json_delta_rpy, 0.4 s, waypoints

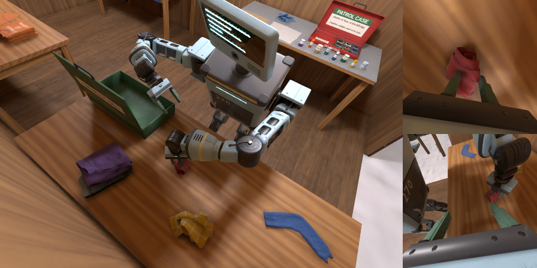R 346 -212 248, 0 77 -64, 100 -2 -3, 90. L 483 -61 42, -4 4 -100, 60 -80 -6, 41. Base. Camera 846 219 941, -53 -26 -81, -57 81 11

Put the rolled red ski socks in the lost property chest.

{"right": {"position": {"x": -0.1, "y": -0.7, "z": -4.9}, "rotation": {"roll": -6.1, "pitch": 5.2, "yaw": -5.2}}, "left": {"position": {"x": -0.6, "y": 3.8, "z": 39.2}, "rotation": {"roll": 0.0, "pitch": 0.1, "yaw": 0.0}}}
